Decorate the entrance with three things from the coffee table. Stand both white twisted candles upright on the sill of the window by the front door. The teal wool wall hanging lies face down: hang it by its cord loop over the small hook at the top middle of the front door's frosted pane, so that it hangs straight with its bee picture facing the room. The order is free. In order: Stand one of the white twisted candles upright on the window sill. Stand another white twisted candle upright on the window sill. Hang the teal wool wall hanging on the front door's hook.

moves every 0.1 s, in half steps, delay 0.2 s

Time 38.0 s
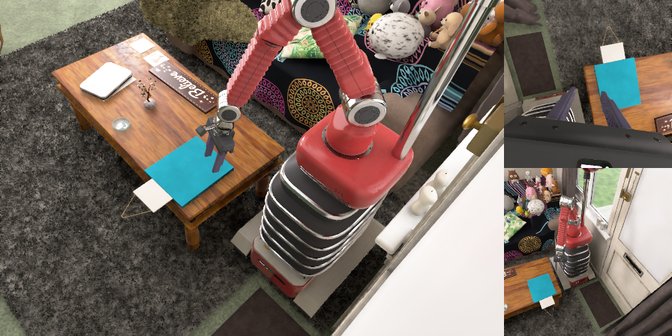C553 R481789473480598498460493591062

R466560593500526506500
R471562595500528506500
R474562596500526506500
R476562596500526506500
R476562598500526506500
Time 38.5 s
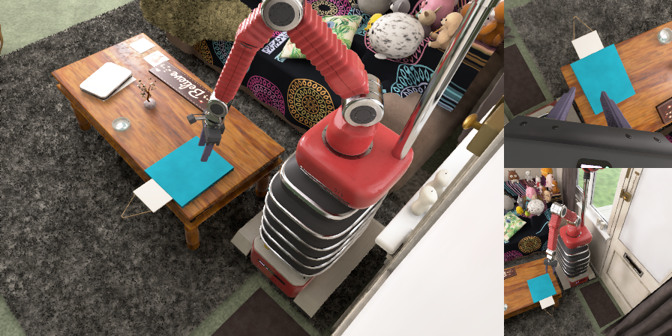C553 R472805497476597503484493598062

R478562597500526506500
R478560597501526508500
R478560597501526508500
R478560597498526507500
R477562595498524507500
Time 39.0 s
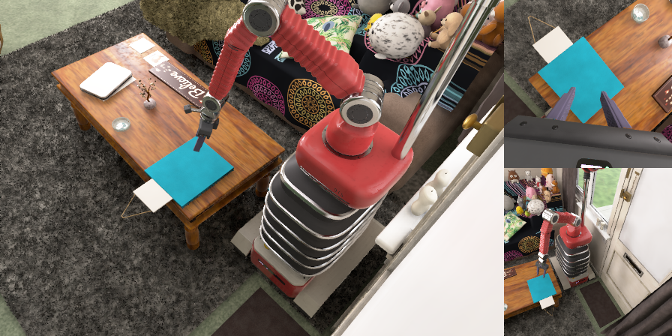C553 R465820522473596509508493599062

R477562593498524507500
R479560594498526507500
R479560594498526507500
R477560595498524507500
R475560594498524507500
